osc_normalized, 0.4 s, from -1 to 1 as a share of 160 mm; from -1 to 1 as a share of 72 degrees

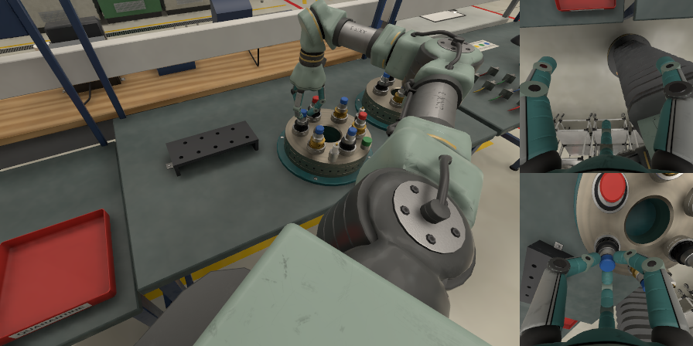R 346 -644 145, 0 0 -100, -91 42 0, 21, tips 0 -18 145, 18 9 146, -14 10 146. L 356 125 364, 0 0 -100, 0 -100 0, 142, tips 0 82 147, 71 -41 147, -71 -41 147. Base. Head -53 49. Camera 72 -65 583, 40 -53 -75, -80 -60 0

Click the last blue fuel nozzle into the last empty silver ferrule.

[-0.171, -0.023, 0.372, -0.002, 0.008, -0.001, 0.16, 0.000, -0.112, 0.006, 0.087, 0.058, 0.003, -0.113, 0.057, 0.007, -0.002, 0.005, 0.000, 0.000, 0.000, 0.000, -1.00, 0.000, 0.000, 0.000, 0.000, 0.000, 0.000, 0.000, 0.000, 0.000, 0.000, 0.000, 0.000, 0.000, 0.000]
